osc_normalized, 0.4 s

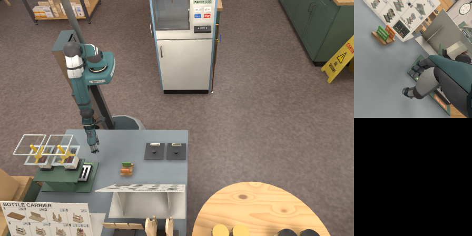R 82 -552 838, 0 0 -100, 1 -100 0, 41, tips 15 19 124, 24 75 125, 6 75 125. Base. Camera 610 -1394 2067, -1 65 -76, 100 -5 -5

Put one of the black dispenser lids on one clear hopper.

[0.000, 0.000, 0.000, 0.000, 0.000, 0.000, 0.15, 0.000, 0.000, 0.000, 0.000, 0.000, 0.000, 0.000, 0.000, 0.000, 0.322, -0.001, -0.015]
